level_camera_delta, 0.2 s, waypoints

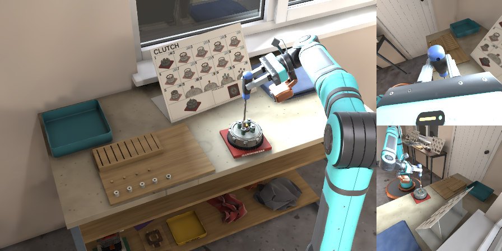R 176 815 1169, -89 38 -24, -26 0 96, 33. Camera 1103, -2 65 76, 100 2 0

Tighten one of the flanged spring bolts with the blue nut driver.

R500505499500500500468
